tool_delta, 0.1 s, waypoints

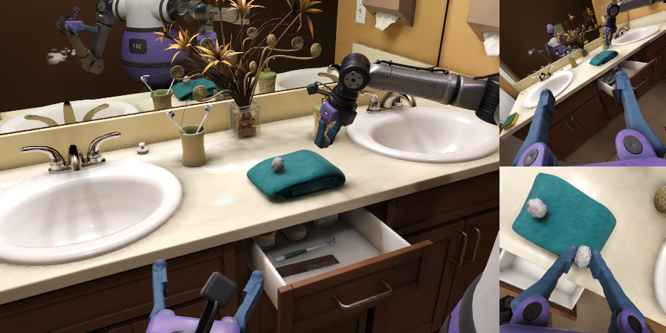R 182 460 1054, -24 92 31, 79 0 62, 18. L -60 352 404, 5 8 100, 99 13 -6, 100. Camera 1391, -1 45 89, 100 3 0

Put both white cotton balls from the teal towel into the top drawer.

R489494498500500501499 L500500500
